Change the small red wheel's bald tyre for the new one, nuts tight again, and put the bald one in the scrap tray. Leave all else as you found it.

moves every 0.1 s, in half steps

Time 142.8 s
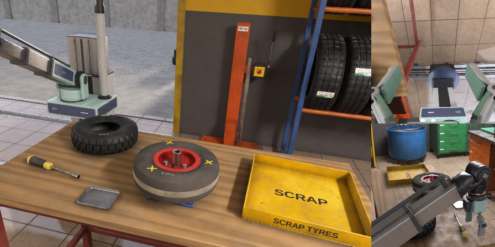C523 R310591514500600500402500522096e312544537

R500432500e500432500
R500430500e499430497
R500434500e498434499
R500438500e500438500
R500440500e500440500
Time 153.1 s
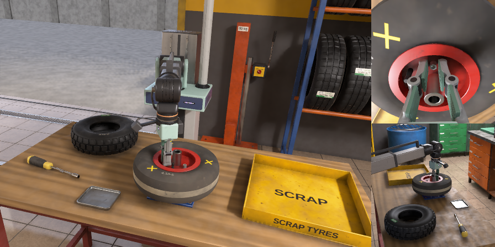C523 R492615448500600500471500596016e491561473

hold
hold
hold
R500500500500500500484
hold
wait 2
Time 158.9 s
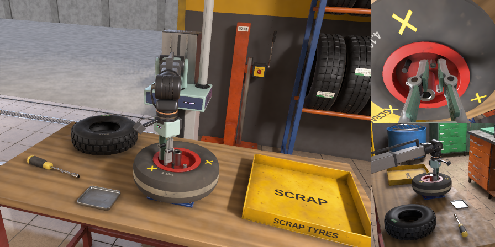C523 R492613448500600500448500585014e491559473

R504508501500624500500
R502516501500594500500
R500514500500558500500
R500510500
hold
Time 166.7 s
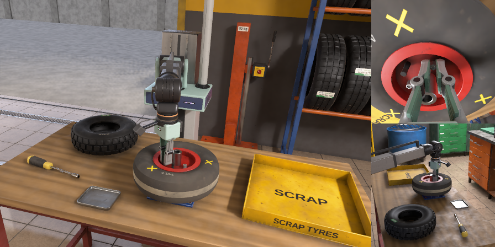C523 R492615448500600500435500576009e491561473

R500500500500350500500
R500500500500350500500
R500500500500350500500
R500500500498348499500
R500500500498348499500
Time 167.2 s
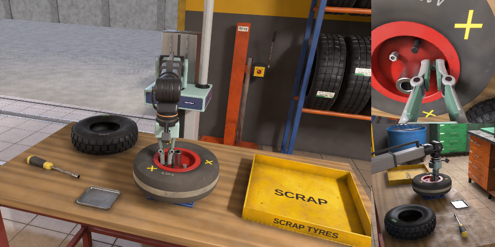C523 R492615448500600501400500492009e491561473

R502500501498348499500
R502500501497348501500
R502500501495348502500
R502500501497348501500
R502500501498348499500
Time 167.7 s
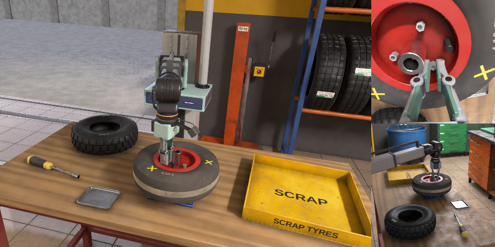C523 R492615448500600500467500406009e491561473

R502500501500348500500
R502500501500348500500
R502500501500348500500
R502500501500350500500
R502500501500374500510
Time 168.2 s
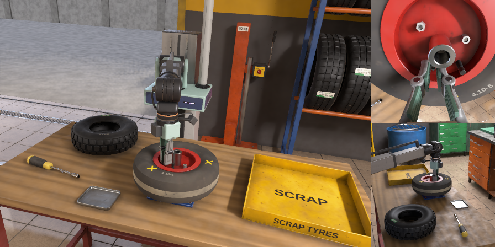C523 R492615448500600500565500424009e491561474

R502500501500418500505
hold
hold
hold
R498500499
R498496499500516500500
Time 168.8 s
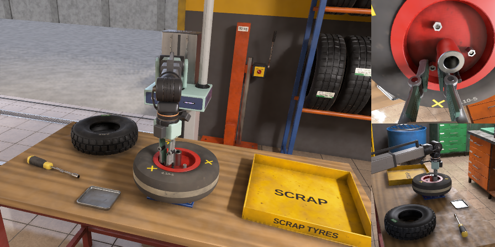C523 R492615448500600499582500443014e491561474

R498488499500542500500
R498484499500576500500
R496488499500608500500
R496494499501632498500
R498498499501644498500
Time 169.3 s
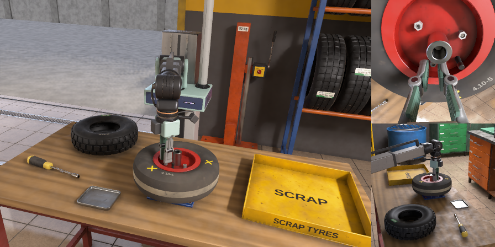C523 R492613448500600500543500410014e491559473

R500500500500650500500
R500500500500650500500
R500500500500650500500
R500500500500650500500
R500500500500652500500
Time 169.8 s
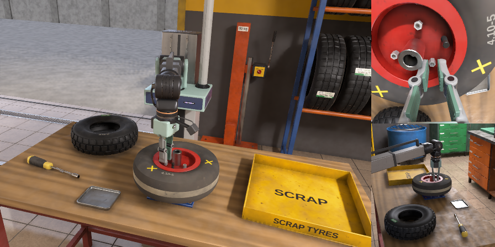C523 R491612448500600500444500417014e491559473

R500500500500652500500
R500500500500652500500
R500500500501650498500
R503500499501650498500
R500500500500650500500
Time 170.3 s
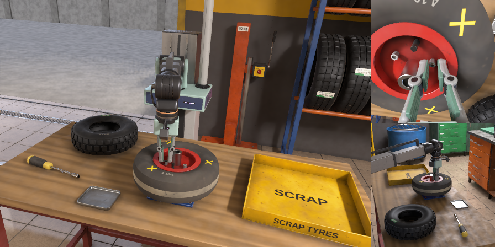C523 R492612448500600500400500507014e491559473

R500500500500652500500
R500500500500652500500
R500500500500652500500
R502500501500650500500
R504504501500636500500
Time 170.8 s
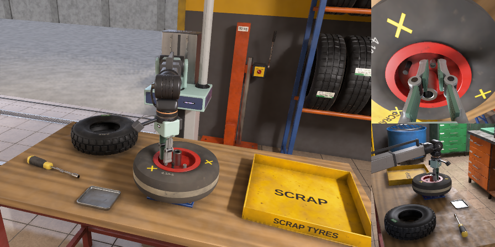C523 R492612448500600500457500590014e491559473

R504512501500610500500
R502516501500576500500
R500514500500542500500
R500506500
hold
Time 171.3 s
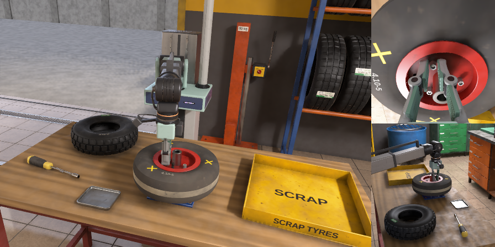C523 R492615448500600500508500600014e491561473

hold
hold
R500500500500500500486
hold
hold
hold
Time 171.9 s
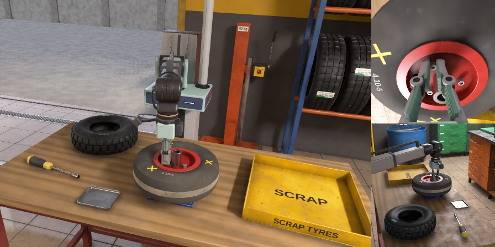C523 R492614448500600500509500600010e491561473

R500500500500492500500
R500500500500454500500
R500500500500408500500
R500500500500372500500
R500500500500356500500
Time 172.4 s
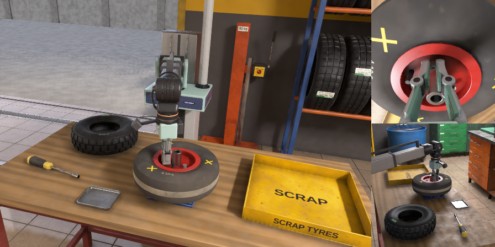C523 R492614448500600500470500595009e491561473

R500500500500352500500
R500500500500350500500
R500500500500350500500
R500500500500350500500
R500500500500350500500
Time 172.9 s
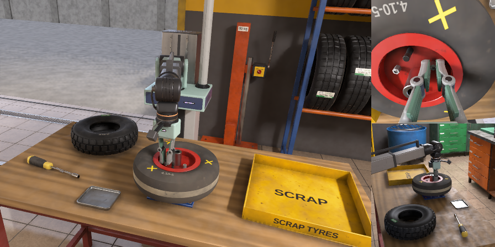C523 R492614448500600501403500524009e491560473

R502500501497348501500
R502500501500348500500
R502500501499348502500
R502500501497346501500
R502500501497348501500
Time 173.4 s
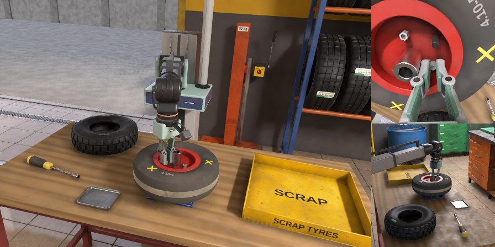C523 R492614448500600500431500428009e491560473

R502500501500348500500
R502500501498348499500
R502500501500348500500
R502500501500350500500
R502500501500350500500
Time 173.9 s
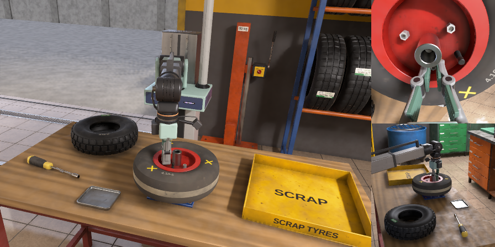C523 R492614448499600500529500404009e491560473

R502500501501356498510
R502500501501394498505
hold
hold
R498498499500498500500
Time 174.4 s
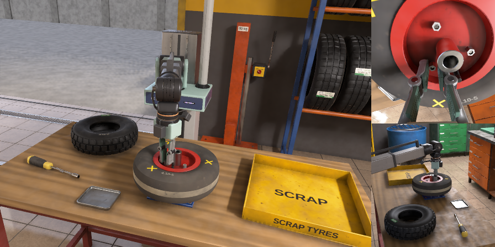C523 R492614448500600500582500442014e491560473

R498492499500526500500
R496486499500556500500
R496486499500594500500
R496492499500622500500
R498496499500640500500
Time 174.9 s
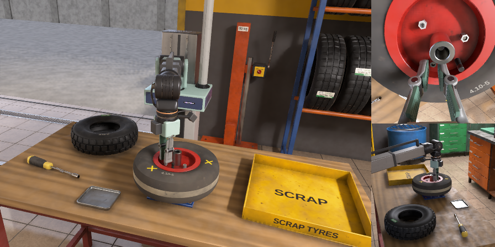C523 R492613448500600500559500419014e491559473

R500498500500648500500
R500500500500650500500
R500500500500650500500
R500500500500650500500
R500500500500650500500
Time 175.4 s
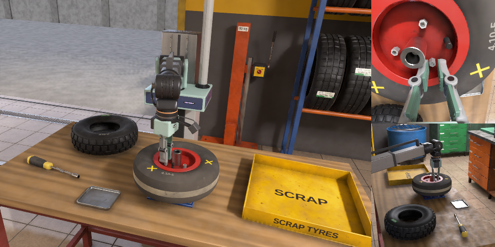C523 R491612448500600500453500412014e491559473

R500500500500652500500
R501500498501652498500
R500500500501652498500
R500500500501650498500
R500500500500650500500
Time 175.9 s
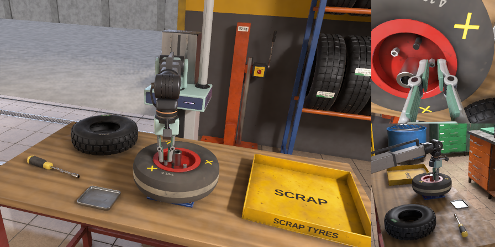C523 R491612448500600500400500497014e490559473

R500500500500650500500
R501500498500652500500
R502500501500652500500
R502500501500652500500
R504502501500646500500
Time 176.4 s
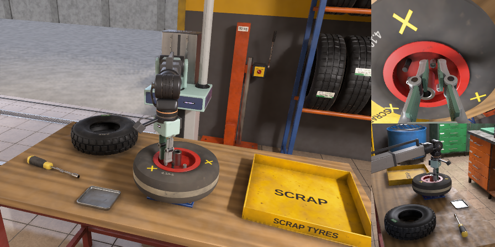C523 R492612448500600500448500585014e491559473

R502508501500624500500
R502516501500594500500
R502514501500558500500
R502510501
hold
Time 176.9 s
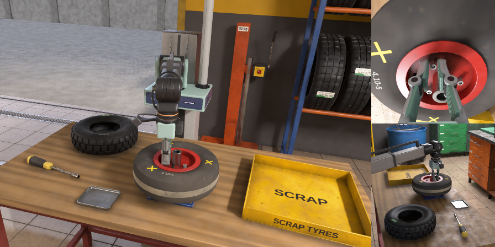C523 R492614448500600500506500600014e491560473

hold
hold
hold
R500500500500500500486
hold
hold
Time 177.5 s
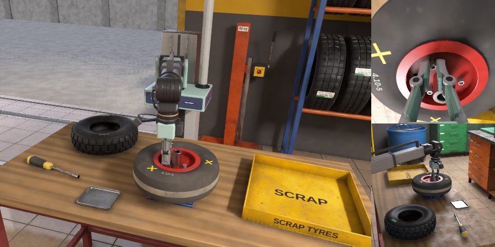C523 R492614448500600500509500600011e491560473

hold
R500500500500474500500
R500500500500430500500
R500500500500388500500
R500500500500364500500
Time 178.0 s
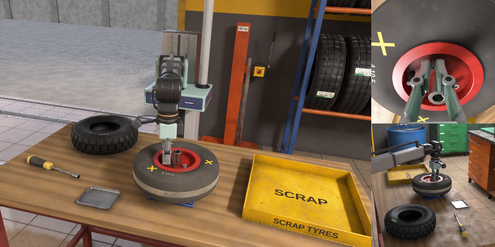C523 R492614448500600500480500598009e491561473

R500500500500354500500
R500500500500350500500
R500500500500348500500
R501500498500348500500
R501500498500350500500
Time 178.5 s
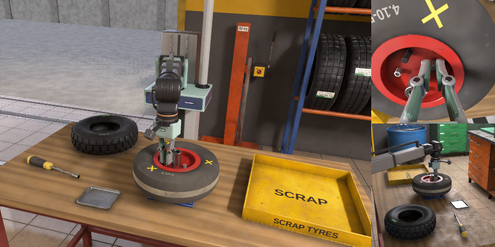C523 R492614448501600501406501534009e491560473

R500500500497348501500
R500500500497348501500
R501500498500348500500
R502500501497348501500
R502500501496348500500
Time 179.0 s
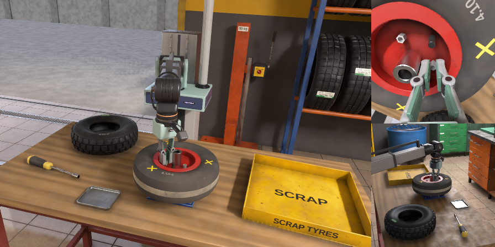C523 R492614448500600501424501435009e491560473

R502500501498348499500
R502500501498348499500
R502500501498348499500
R502500501498350499500
R502500501500350500500
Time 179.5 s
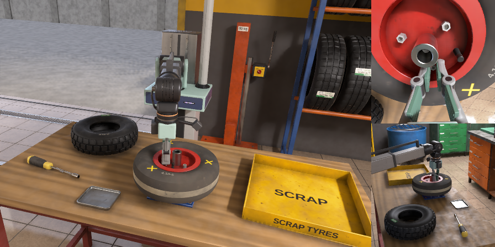C523 R492614448500600500519500402009e491560473

R502500501500350500500
R502500501500374500510
R502500501500418500505
hold
R500500500500486500500
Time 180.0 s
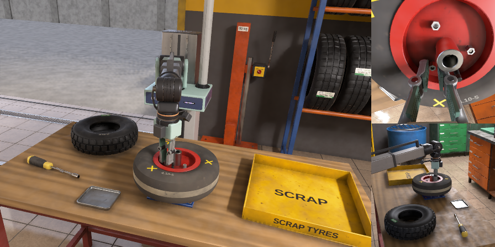C523 R492614448500600500581500442014e491560473

R498494499500510500500
R498486499500540500500
R498484499500576500500
R496488499500610500500
R496496499500632500500
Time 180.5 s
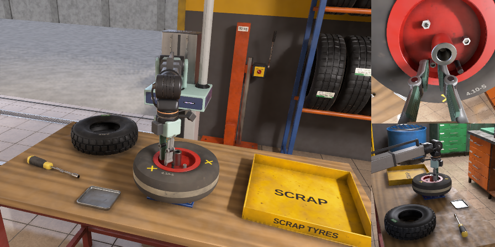C523 R492612448500600500559500419014e491559473

R498498499500644500500
R500500500500648500500
R500500500500650500500
R500500500500652500500
R500500500500652500500
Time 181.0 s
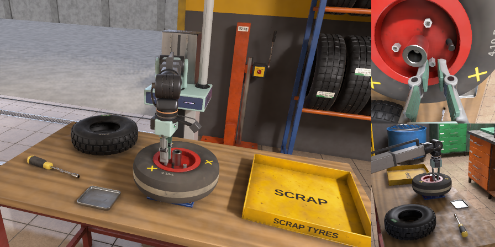C523 R491612448500600500462500407014e491558473

R500500500500652500500
R500500500500650500500
R500500500500650500500
R500500500500650500500
R500500500500652500500
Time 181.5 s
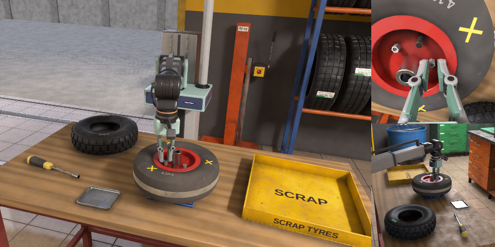C523 R491612448500600500401500486014e491558473

R500500500500652500500
R500500500500652500500
R500500500500650500500
R502500501500650500500
R502500501500650500500
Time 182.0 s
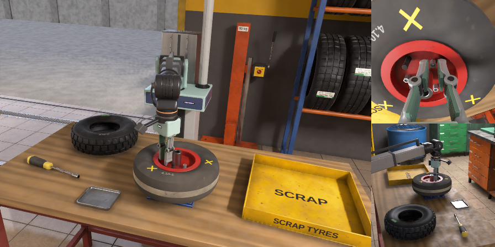C523 R491612448500600500439500579014e491558473

R504504501500636500500
R504512501500610500500
R502516501500576500500
R502512501500542500500
R500506500
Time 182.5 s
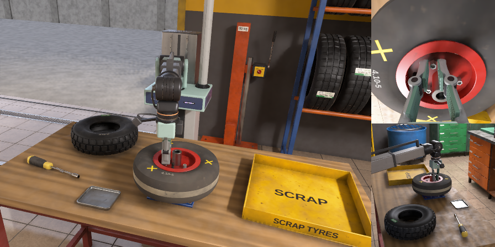C523 R492614448500600500504500600014e491560473

R500502500500506500500
hold
hold
R500500500500500500486
hold
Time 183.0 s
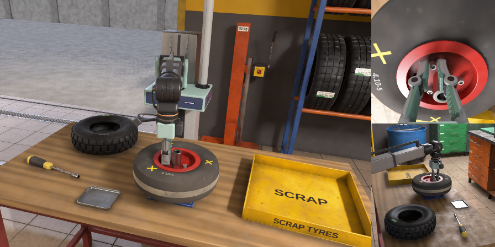C523 R492614448500600500509500600011e491560473

hold
hold
R500500500500492500500
R500500500500454500500
R500500500500408500500
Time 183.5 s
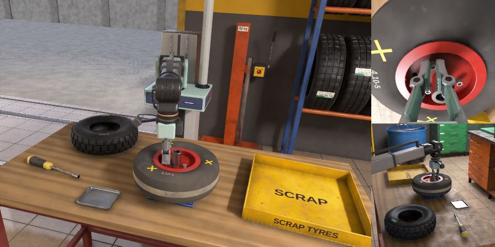C523 R492614448500600500496500600009e491560473

R500500500500372500500
R500500500500356500500
R500500500500352500500
R500500500500350500500
R500500500500350500500
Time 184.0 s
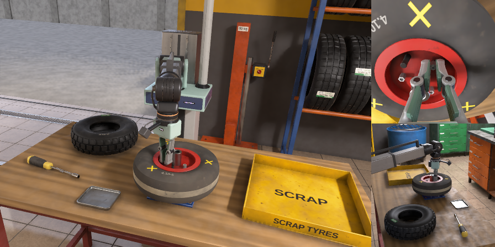C523 R492614448500600500415500552009e491560473

R500500500500348500500
R500500500500348500500
R500500500497348501500
R500500500498350499500
R502500501498348499500
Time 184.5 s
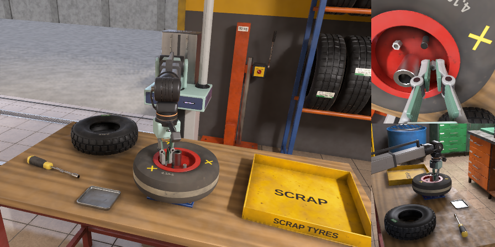C523 R492614448501600501412501453009e491560473

R502500501497348501500
R502500501497348501500
R502500501500348500500
R502500501500348500500
R502500501500348500500
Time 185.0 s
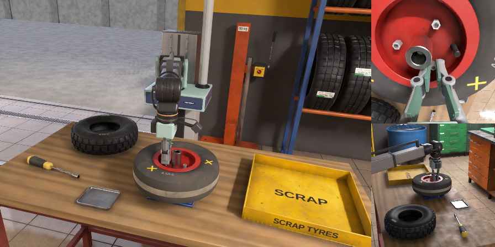C523 R492614448500600500487500401009e491560473

R502500501500350500500
R502500501500350500500
R502500501500356500510
R502500501501396498505
R500500500501440498500
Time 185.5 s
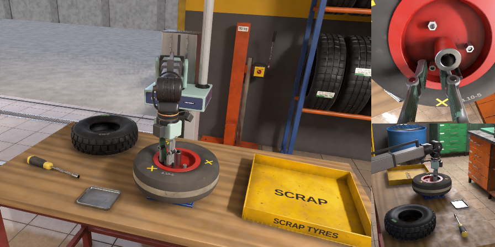C523 R492614448500600500579500438017e491560473

hold
R498498499500498500500
R500492500500526500500
R498484499500556500500
R498486499500594500500
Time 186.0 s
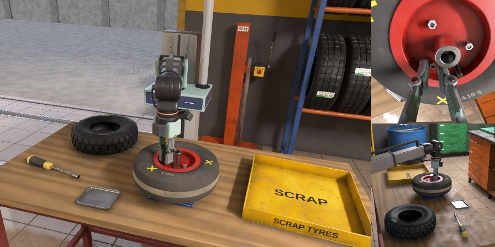C523 R492613448500600500571500429014e491559473

R496490499500622500500
R498496499500640500500
R498498499500648500500
R500500500500650500500
R500500500500650500500
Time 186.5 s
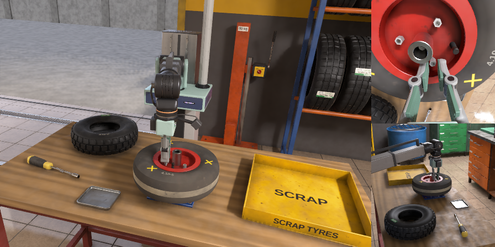C523 R491612448500600500482500402014e491558473

R500500500500650500500
R500500500500650500500
R500500500500652500500
R500500500500652500500
R500500500500652500500
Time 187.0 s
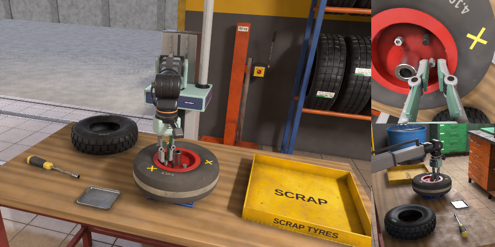C523 R491612448500600500406500466014e491558473

R500500500500650500500
R500500500500650500500
R500500500500650500500
R500500500501652498500
R502500501501652498500
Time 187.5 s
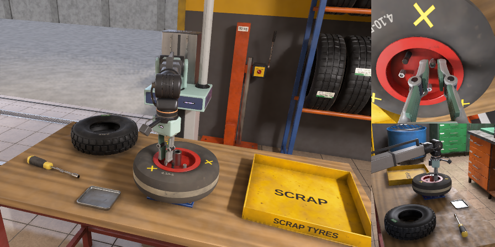C523 R491612448500600500417500556014e491558473

R502500501500652500500
R504502501500646500500
R504508501500624500500
R502516501500594500500
R500516500500558500500
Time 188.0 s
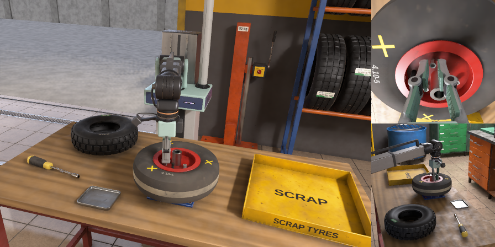C523 R492613448500600500501500600014e491559473

R500510500
hold
R500500500
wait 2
R500500500500500500486
hold
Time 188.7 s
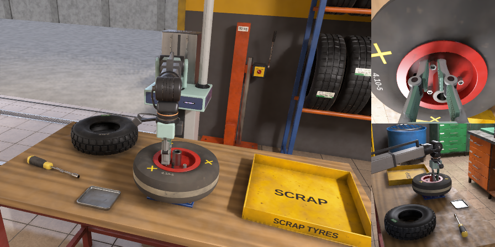C523 R492614448500600500509500600014e491560473

hold
hold
hold
hold
R500500500500476500500
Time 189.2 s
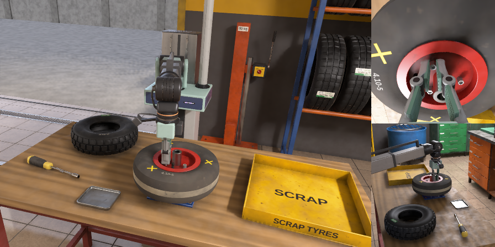C523 R492614448500600500508500600010e491560473

R500500500500434500500
R500500500500394500500
R500500500500372500500
R500500500500364500500
R500500500500360500500
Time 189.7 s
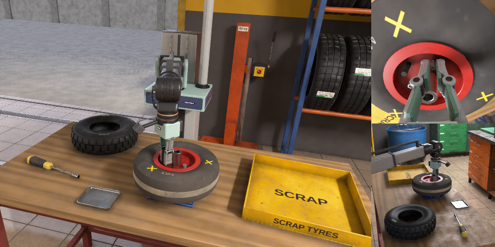C523 R492614448500600500447500585010e491560473

R500500500500358500500
R500500500500358500500
R500500500500358500500
R502500501500358500500
R502500501499358502500
